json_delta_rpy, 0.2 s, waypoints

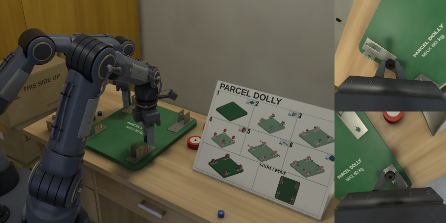R 435 -204 817, 0 0 -100, -52 -86 0, 26. L 583 17 817, 0 0 -100, -87 -49 1, 25. Base. Camera -411 -912 1550, 70 52 -50, 59 -81 -2

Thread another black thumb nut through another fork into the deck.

{"right": {"position": {"x": 0.0, "y": 0.0, "z": 0.1}, "grip": 0.20}, "left": {"position": {"x": 0.2, "y": 0.7, "z": -4.8}, "rotation": {"roll": 0.0, "pitch": 0.0, "yaw": 0.3}, "grip": 0.20}, "base": {"forward": -0.1, "left": -0.1, "turn_left": 0.0}}
